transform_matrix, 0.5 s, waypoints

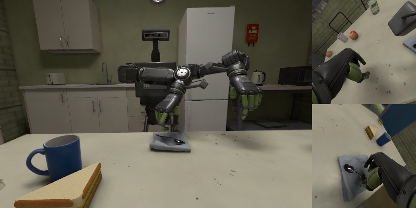R 551 97 796, 0 0 -100, 77 -64 1, 11, tips 17 28 106, 18 66 108, 6 43 74, -10 40 66, -22 39 60. L 558 340 861, 0 0 -100, -100 -8 0, 15, tips 15 -26 124, 15 -68 126, 7 -44 75, -10 -41 66, -22 -39 59. Camera 1056 93 989, -98 -9 -18, -9 100 -2
right matrix: 0.641 0.767 0.004 0.551 0.767 -0.641 -0.004 0.097 0.000 0.005 -1.000 0.796; gripper: 0.011; thumb: 0.017 0.028 0.106; index: 0.018 0.066 0.108; middle: 0.006 0.043 0.074; ring: -0.010 0.040 0.066; little: -0.022 0.039 0.060
left matrix: 0.079 -0.997 -0.001 0.558 -0.997 -0.079 -0.004 0.340 0.004 0.001 -1.000 0.861; gripper: 0.015; thumb: 0.015 -0.026 0.124; index: 0.015 -0.068 0.126; middle: 0.007 -0.044 0.075; ring: -0.010 -0.041 0.066; little: -0.022 -0.039 0.059

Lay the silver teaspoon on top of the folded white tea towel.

right matrix: 0.471 0.882 0.006 0.533 0.882 -0.470 -0.004 0.043 -0.001 0.007 -1.000 0.865; gripper: 0.012; thumb: 0.017 0.027 0.106; little: -0.021 0.039 0.059
left matrix: 0.079 -0.997 0.000 0.558 -0.997 -0.079 -0.004 0.339 0.004 0.001 -1.000 0.861; index: 0.015 -0.068 0.125; middle: 0.007 -0.044 0.074
